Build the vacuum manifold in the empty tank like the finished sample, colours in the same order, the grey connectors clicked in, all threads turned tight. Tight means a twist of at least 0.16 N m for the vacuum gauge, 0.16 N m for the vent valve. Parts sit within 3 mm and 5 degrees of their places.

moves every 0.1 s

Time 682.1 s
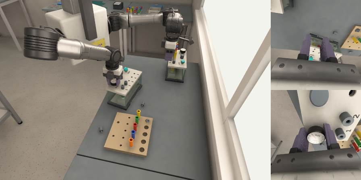C543 R472653429500600500595500470044e425566376 L547624451500600500477500403026e557596530

R500500500500509500500
R500500500500478500500
R500500500500453500500e499507496
R500500500500442500500
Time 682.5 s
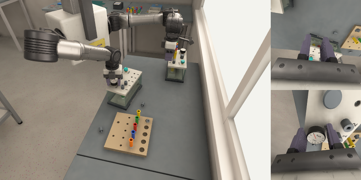C543 R472653429500600500599500511048e425567375 L547625451500600500477500403026e557596530

R500500500500441500500
R500500500500441500500e498509494
R500500500500440500500
R500500500500440500500e499507496
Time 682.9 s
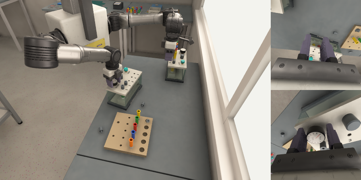C543 R472653429500600500555500584048e425572372 L547624451500600500477500403026e557596530

R500500500500440500500
R500500500500441499500
R500501500500441500500e498507496
R500500500500441500500
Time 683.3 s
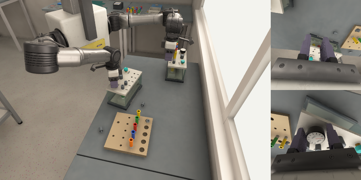C543 R472653429500600500470500595048e424575371 L547625451500600500477500403026e557597530

R500500500500440500500e499505497
R500500500500440500500
R500500500500441500500
R500500500500441500500e499506498
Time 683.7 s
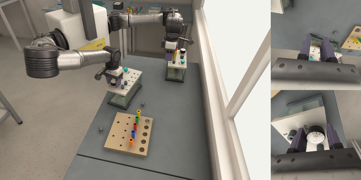C543 R472653429500600500407500538048e424578369 L547624451500600500477500403026e557596530

R500500500500440500500
R500500500500440500500
R500500500500441500500e499504498
R500500500500440500500
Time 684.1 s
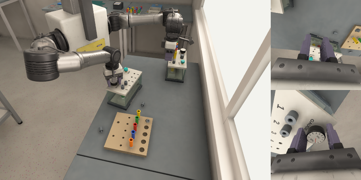C543 R472653429500600500412500452048e423581368 L547624451500600500477500403026e557596530

R500500500500440500500
R500500500500441500500e500504499
R500500500500441500489
R500500500500440500500
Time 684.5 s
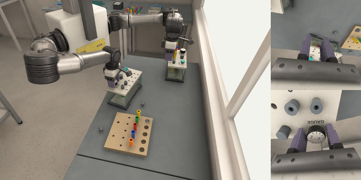C543 R472653429500600500481500402048e423583368 L547624451500600500477500403026e557596530

R500501500500444500500e500504499
R500500500500465500500
R500500500500491500500
R500500500500521500500
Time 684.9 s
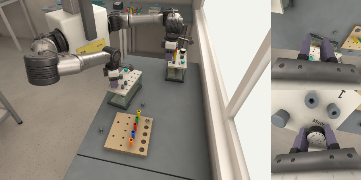C543 R472653429500600500518500402039e423584367 L547624451500600500477500403026e557597530

R500500500500544500500
R500500500500555500500e501495502
R500500500500556500500
R500500500500556500500
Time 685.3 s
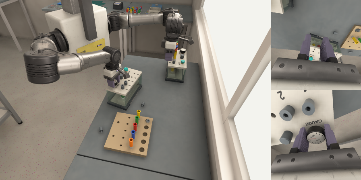C543 R472653429500600500443500418039e423583368 L547624451500600500477500403026e557596530

R500500500500556500500e501493503
R500500500500556500500
R500500500500556500500
R500500500500556500500e501494502
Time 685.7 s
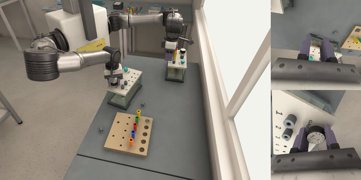C543 R472653429500600500401500487039e424581369 L547624451500600500477500403026e557597530

R500500500500556500500
R500500500500556500500
R500500500500557500500e500493502
R500500500500557500500
